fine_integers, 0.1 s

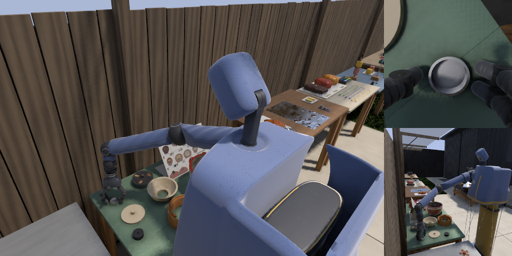R 874 75 31, -8 7 -99, 69 72 0, 66, tips 0 -45 177, 15 44 178, -15 44 178. Base. Camera -228 479 1211, 62 -59 -51, -67 -74 3
87429,7509,3072,-11319,-28170,-572,6622,0,-4475,17656,1517,4397,17786,-1517,4397,17823,0,0,0

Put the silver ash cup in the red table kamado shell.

87430,7292,2760,-11354,-28237,-562,6761,0,-4512,17655,1517,4496,17781,-1517,4496,17819,4,10,9
